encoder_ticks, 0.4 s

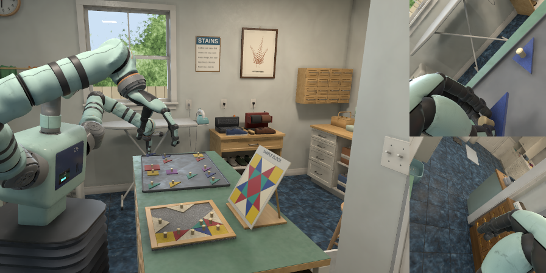R joints 143 83 -100 94 -120 108 -158, 498 -309 1287, 0 0 -100, 94 -34 0, 81, tips 13 -10 103, 18 89 104, 3 90 105. L joints 73 133 -98 115 93 -85 143, 209 660 963, 0 0 -100, 34 -94 0, 6, tips 13 -28 105, 20 -48 105, 6 -47 105. Torso joints 232. Base. Camera 658 -952 1447, -7 97 -23, 100 8 1
3676,2989,911,3119,688,3281,245,81,13,-10,103,18,89,104,3,90,105,2875,3561,933,3358,3107,1078,3671,6,13,-28,105,20,-48,105,6,-47,105,232,0,0,2048

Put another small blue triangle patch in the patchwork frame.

3676,2989,911,3118,688,3281,245,81,13,-10,103,18,89,104,3,90,105,2877,3545,963,3365,3113,1061,3659,5,13,-29,104,20,-47,106,6,-46,105,232,0,0,2048
